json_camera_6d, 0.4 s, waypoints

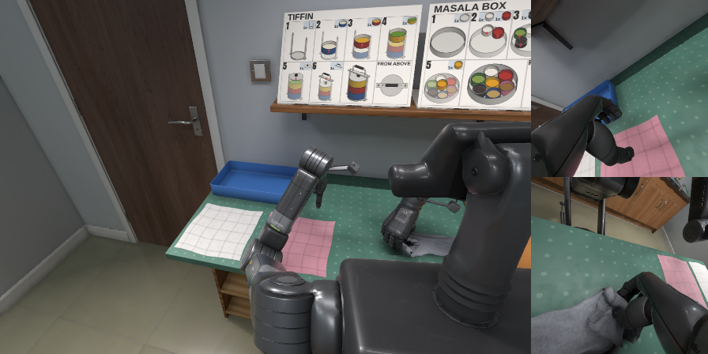R 437 219 903, 21 75 63, -76 53 -37, 4, tips 15 39 124, 21 59 125, 4 58 126, -13 53 122, -28 54 109. L 175 66 924, 7 83 55, -14 56 -82, 60, tips 15 -9 124, 21 -84 126, 4 -84 125, -12 -85 122, -28 -87 109. Base. Camera 1509, -7 -83 -55
{"right": {"position": [0.437, 0.219, 0.903], "rotation": [0.611, 0.402, -0.681, -0.763, 0.527, -0.374], "gripper": 0.004, "thumb": [0.015, 0.039, 0.124], "index": [0.021, 0.059, 0.125], "middle": [0.004, 0.058, 0.126], "ring": [-0.013, 0.053, 0.122], "little": [-0.028, 0.054, 0.109]}, "left": {"position": [0.175, 0.066, 0.924], "rotation": [0.988, 0.020, -0.152, -0.138, 0.555, -0.820], "gripper": 0.060, "thumb": [0.015, -0.009, 0.124], "index": [0.021, -0.084, 0.126], "middle": [0.004, -0.084, 0.125], "ring": [-0.012, -0.085, 0.122], "little": [-0.028, -0.087, 0.109]}, "base": [0.000, 0.000, 0.000]}

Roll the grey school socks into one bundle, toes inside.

{"right": {"position": [0.454, 0.191, 0.885], "rotation": [0.518, 0.452, -0.726, -0.853, 0.342, -0.394], "gripper": 0.000, "thumb": [0.018, 0.063, 0.113], "index": [0.021, 0.047, 0.121], "middle": [0.005, 0.048, 0.122], "ring": [-0.012, 0.053, 0.121], "little": [-0.028, 0.054, 0.109]}, "left": {"position": [0.175, 0.066, 0.925], "rotation": [0.988, 0.020, -0.152, -0.138, 0.555, -0.820], "gripper": 0.060, "thumb": [0.015, -0.009, 0.124], "index": [0.021, -0.085, 0.126], "middle": [0.004, -0.084, 0.126], "ring": [-0.012, -0.085, 0.122], "little": [-0.028, -0.087, 0.109]}, "base": [0.000, 0.000, 0.000]}
